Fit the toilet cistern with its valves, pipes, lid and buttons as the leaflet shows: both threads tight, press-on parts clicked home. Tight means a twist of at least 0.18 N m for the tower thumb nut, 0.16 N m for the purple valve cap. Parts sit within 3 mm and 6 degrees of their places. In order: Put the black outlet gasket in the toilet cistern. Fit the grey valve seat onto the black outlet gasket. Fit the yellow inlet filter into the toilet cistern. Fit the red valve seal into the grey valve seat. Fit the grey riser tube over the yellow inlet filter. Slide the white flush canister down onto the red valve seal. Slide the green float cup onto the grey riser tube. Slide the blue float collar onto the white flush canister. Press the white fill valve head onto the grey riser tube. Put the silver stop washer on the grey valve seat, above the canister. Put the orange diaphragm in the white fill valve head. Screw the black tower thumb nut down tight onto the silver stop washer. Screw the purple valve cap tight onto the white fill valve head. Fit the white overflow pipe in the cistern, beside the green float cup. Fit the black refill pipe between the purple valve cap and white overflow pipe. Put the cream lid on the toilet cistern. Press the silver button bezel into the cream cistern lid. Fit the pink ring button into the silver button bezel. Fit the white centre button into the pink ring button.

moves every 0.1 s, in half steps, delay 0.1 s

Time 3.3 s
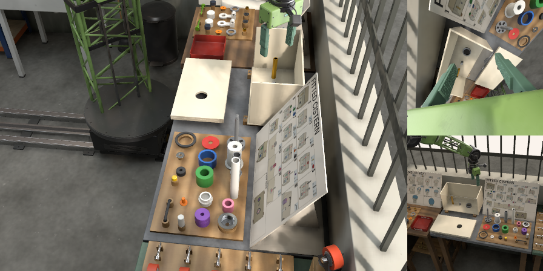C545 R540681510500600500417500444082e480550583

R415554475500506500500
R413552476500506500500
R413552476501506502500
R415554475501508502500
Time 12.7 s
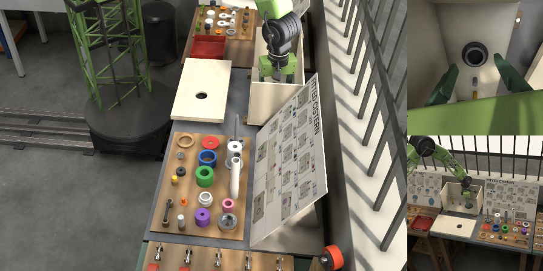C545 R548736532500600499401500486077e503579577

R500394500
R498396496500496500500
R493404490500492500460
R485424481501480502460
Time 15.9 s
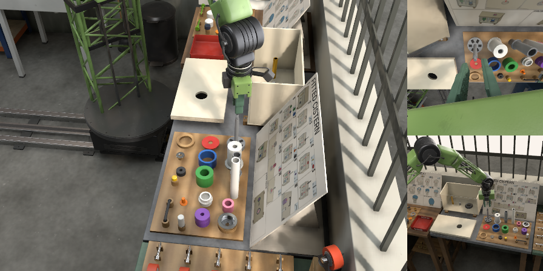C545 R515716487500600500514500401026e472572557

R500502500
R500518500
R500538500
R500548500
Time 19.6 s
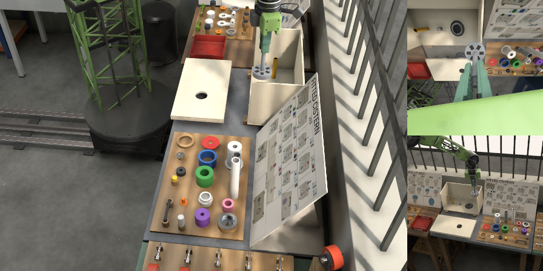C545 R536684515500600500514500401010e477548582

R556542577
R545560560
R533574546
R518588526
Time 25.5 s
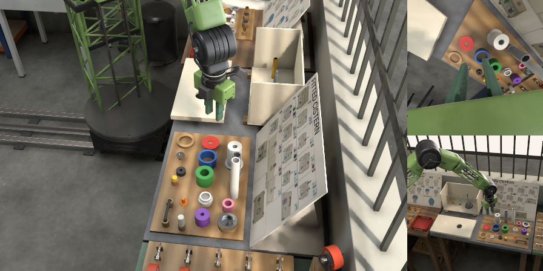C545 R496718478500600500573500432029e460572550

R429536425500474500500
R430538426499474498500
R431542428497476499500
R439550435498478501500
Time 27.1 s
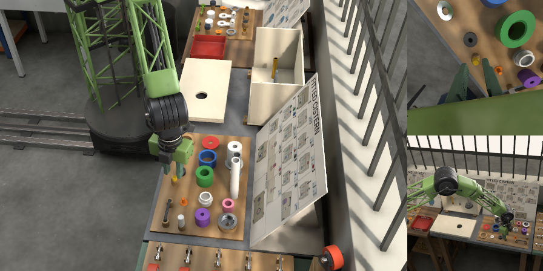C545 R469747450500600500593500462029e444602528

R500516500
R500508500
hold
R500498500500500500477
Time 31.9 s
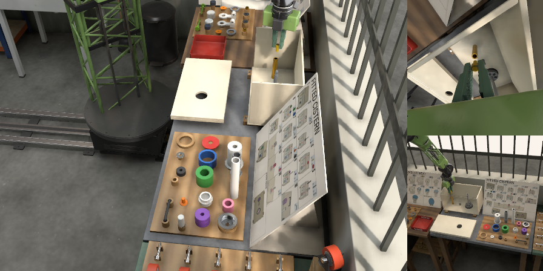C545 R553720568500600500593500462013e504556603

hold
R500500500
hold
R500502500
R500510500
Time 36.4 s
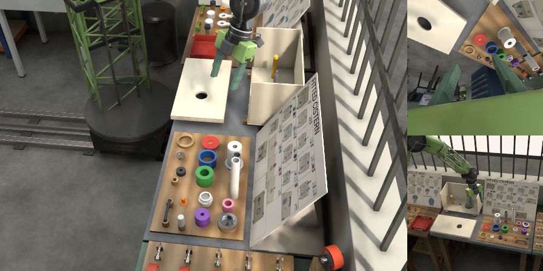C545 R503703500471593478568504427069e476555575

R452562435488512507500
R469582453489510506500
R483598475
R494608492
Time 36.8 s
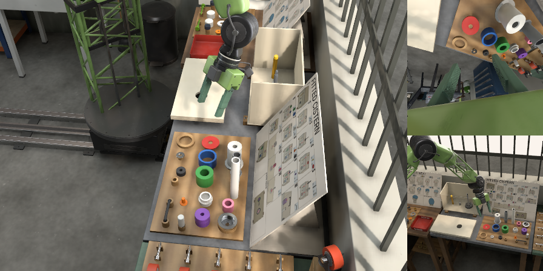C545 R493718487465590474562500421069e475567563

R500602500
R503590501
R503568501
R501548502
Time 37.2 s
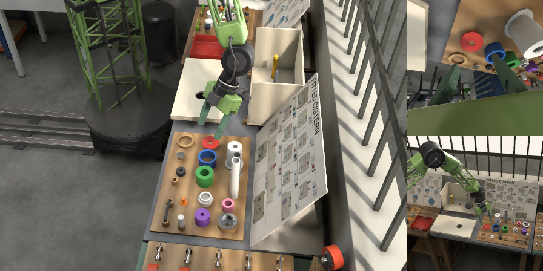C545 R493739486465590473562501421069e480583555

R501524502
R500508500
R500500500
hold
R500502500
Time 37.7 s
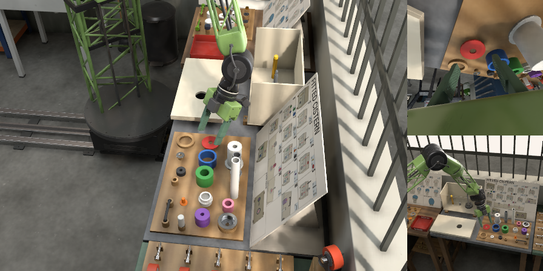C545 R493743486465590473562500421069e482587553

R500516500
R500534500
R500538500
R500528500
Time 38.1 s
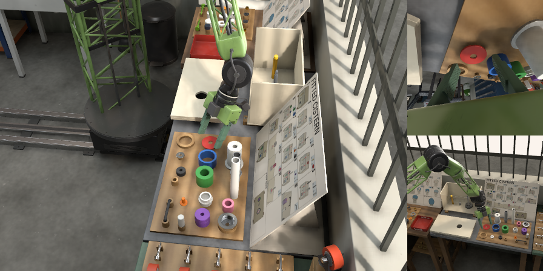C545 R493748486465590473562500421069e482590552

R501512502
hold
hold
R500500500500500500475
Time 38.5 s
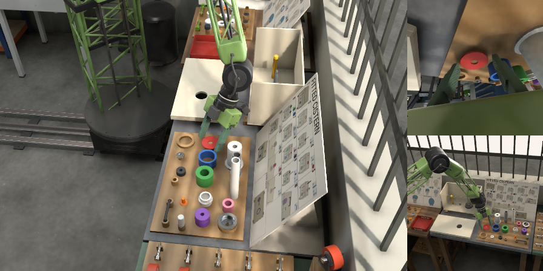C545 R493751487465590473562500421069e483593551

hold
hold
hold
hold
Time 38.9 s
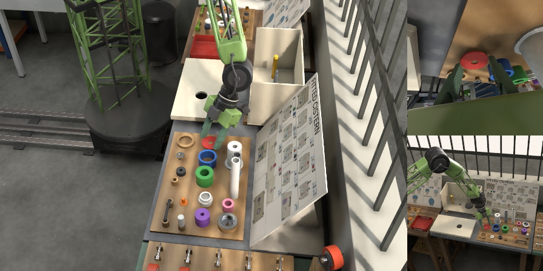C545 R493751487465590473562500421054e483593551

hold
hold
hold
R500474500
R500446500
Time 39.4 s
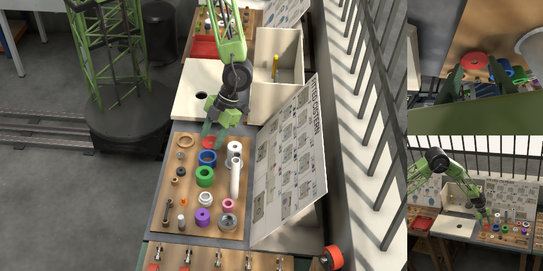C545 R493750487465590473562500421054e483593551

R498416501
R499402498
R500392500
R501392502
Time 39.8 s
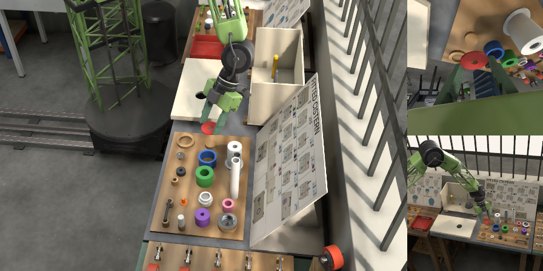C545 R493732486466590473562500421054e480581556

R508396507500498500500
R516404514502492499500
R538418530502484499500
R558438546502476499500
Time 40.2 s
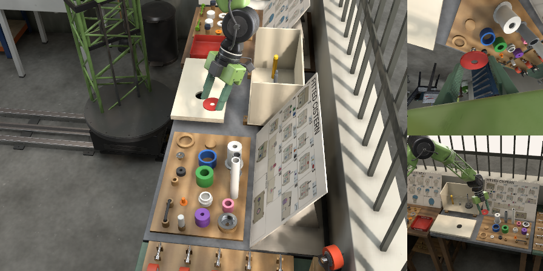C545 R496710489467590472565500424054e475564565

R576460559504470498500
R582476565504466498500
R585490566501464497500
R585498568501464497500
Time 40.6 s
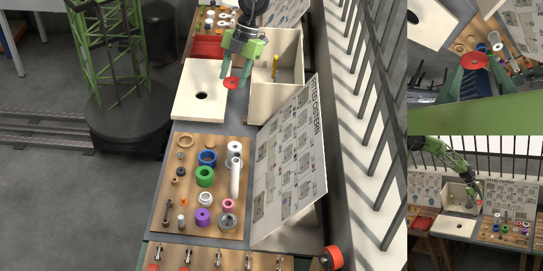C545 R512702502476591467581500441054e480555577

R585500568500464500500
R585502568500464500500
R586502570497464499500
R585504566497466499500
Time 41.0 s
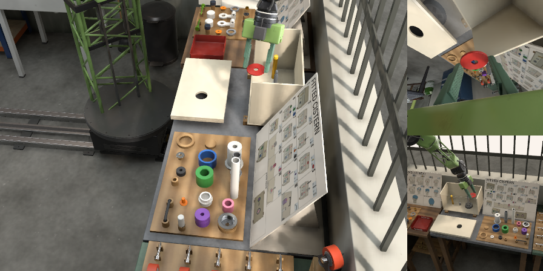C545 R531702517486591461594500466054e489552589

R576514562498470501500
R563526551498476501500
R539534531498484501500
R519534515
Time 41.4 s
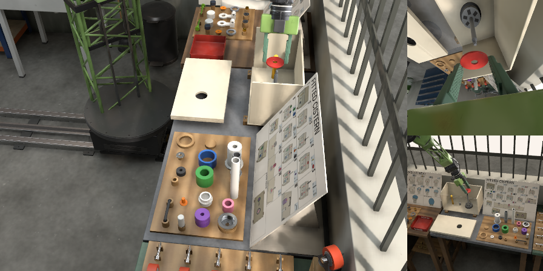C545 R547706529494590457599500486054e498553597

R506522503499496498500
R503508501
R500500500500500500500
hold
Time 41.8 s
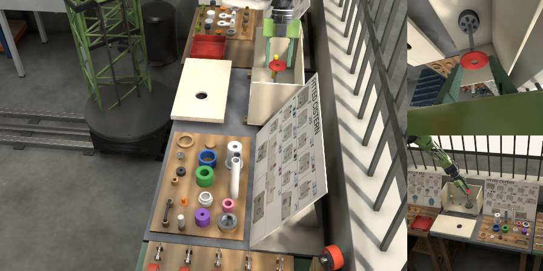C545 R548709530495590456599500488054e501556597

hold
R498512501
R498522501
R500526500
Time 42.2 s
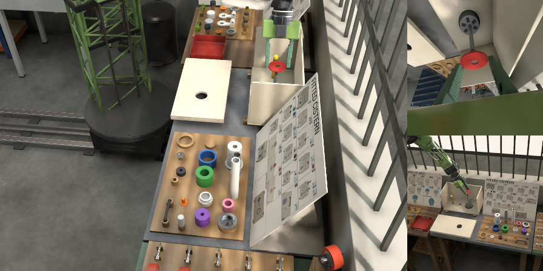C545 R548711530495590456599500488054e501557597

R500518500
R500520500
R500524500
R500528500
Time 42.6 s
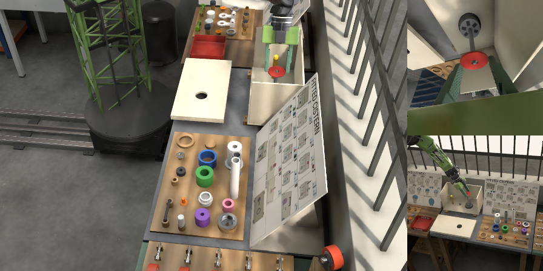C545 R548716530495590456599500488054e503560595

R500530500
R500532500
R500534500
R500524500
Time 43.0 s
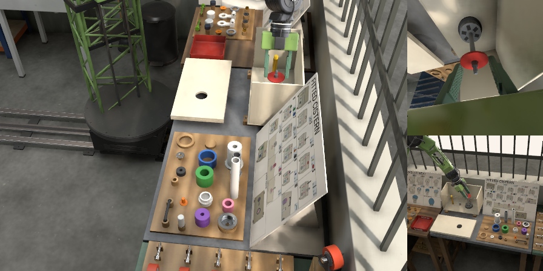C545 R548722530495590456599500488054e505564594

hold
R500508500
hold
R500510500
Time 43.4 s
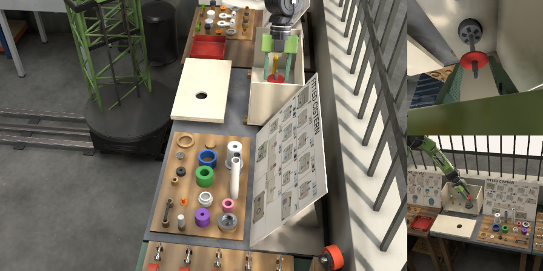C545 R548723530495590456599500488054e506566593

R500526500
R500546500
R500562500
R500566500
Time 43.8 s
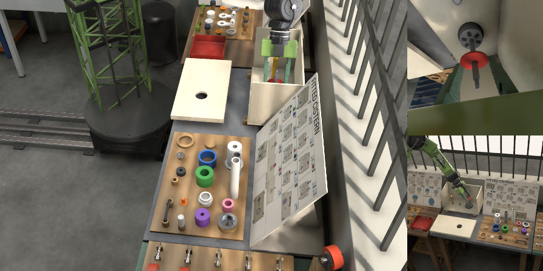C545 R548729530495590456599500488054e508569592

R500562500
R500556500
R500542500
R500532500
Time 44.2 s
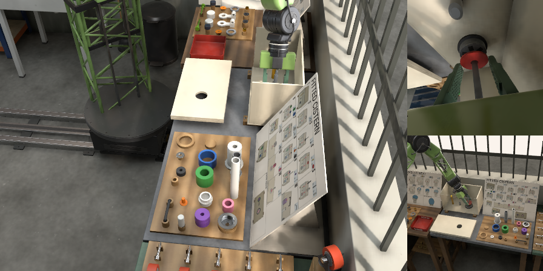C545 R548740530495590456599500488054e512578588

R499524498
R501524497
R500522496
R500522496
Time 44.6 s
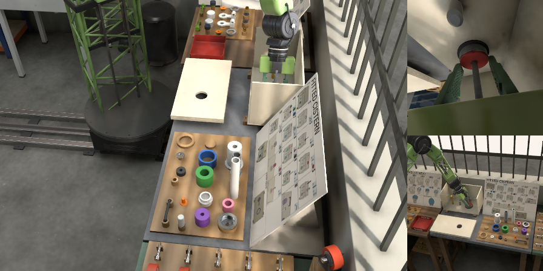C545 R548743530495590456599500488054e514581587

R500524496
hold
hold
R501512497
R500502500502500499512
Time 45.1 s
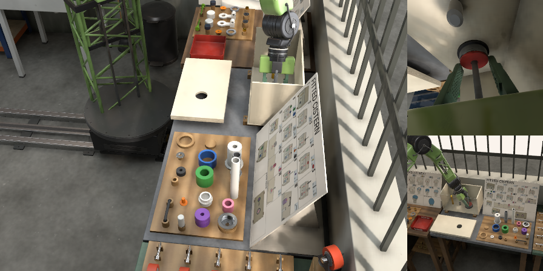C545 R548743530495590456599500488054e514582587

R500500500
hold
hold
R500494500
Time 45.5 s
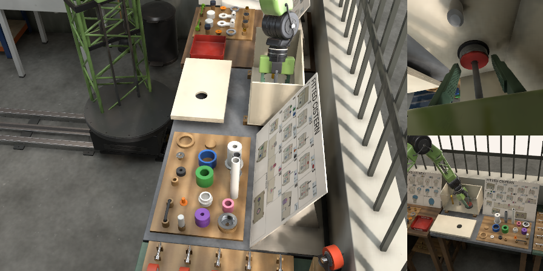C545 R548744530495590456599500488066e514581587

R500474500
R500452500
R500436500
R500434500
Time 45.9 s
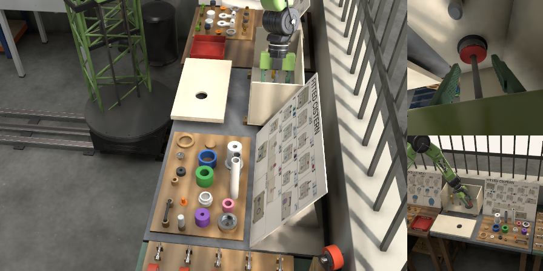C545 R548738530495590456599500488066e512577588

R500432500
R500432500
R500432500
R500432500
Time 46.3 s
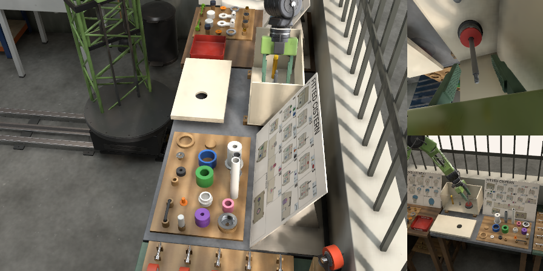C545 R548723530495590456599500488066e506566593

R498430496
R493428488501500502471
R485434467504500500500
R476448445509500500500
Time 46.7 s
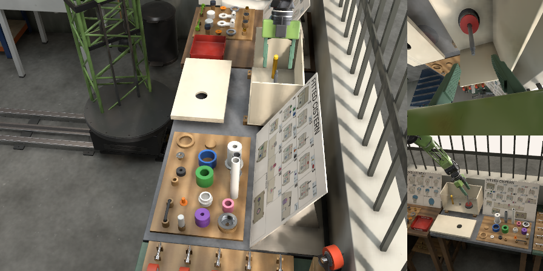C545 R547708529495590457599500488066e500555597

R465470421512500498500
R461490408514500497500
R457506401515500499500
R457514401515500499500
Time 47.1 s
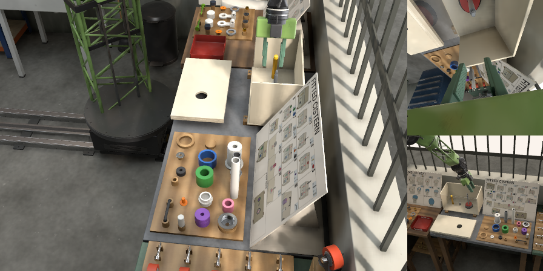C545 R540700513496593464599500488037e489553588

R458516402517500498500
R458516402517500498500
R458516402517500498500
R457518405517500498500
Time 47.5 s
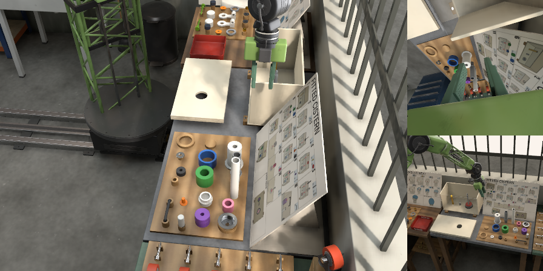C545 R531703492497597477599500488037e481562572

R459516404514500497500
R459516404514500497500
R459520404515500499500
R460528406514500497500
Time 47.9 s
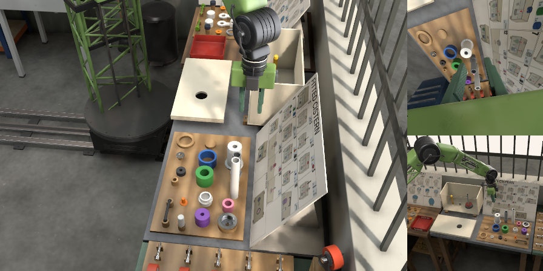C545 R522707471499599489599500488037e473574556

R465542421512500498500
R473550440509500500500
R486552465504498500500
R493544483502500499500
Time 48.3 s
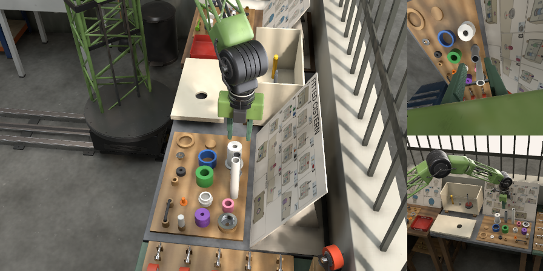C545 R514715454500600499599500488037e468592542

R497522495
R499508498
hold
hold
